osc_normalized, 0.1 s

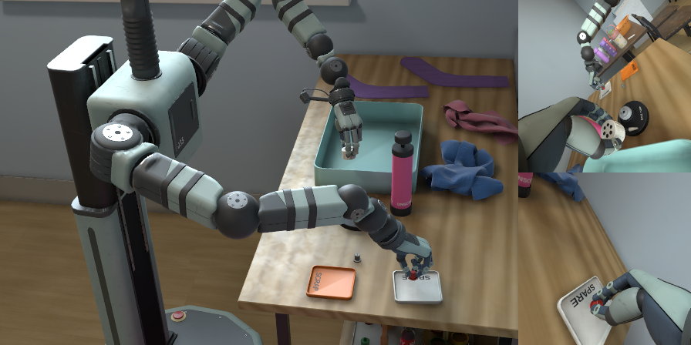R 665 -87 40, 1 0 -100, 90 43 1, 4, tips 12 29 104, 20 44 106, 5 48 105, -8 34 54. L 455 222 135, 10 -14 -98, -54 82 -18, 26, tips 12 -19 105, 19 -58 106, 5 -58 105, -8 -36 47. Base. Camera 831 -1401 1158, -30 79 -54, 95 31 -7

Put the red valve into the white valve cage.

[-0.081, 0.105, 0.023, 0.000, 0.000, 0.000, 1.00, 0.000, 0.000, 0.000, 0.000, 0.000, 0.000, 0.000, 0.000, 0.000, 0.000, 0.000, 0.000, 0.000, 0.000, 0.000, 0.000, 0.000, 0.000, 0.72, 0.000, 0.000, 0.000, 0.000, 0.000, 0.000, 0.000, 0.000, 0.000, 0.000, 0.000, 0.000, 0.000, 0.000, 0.000]
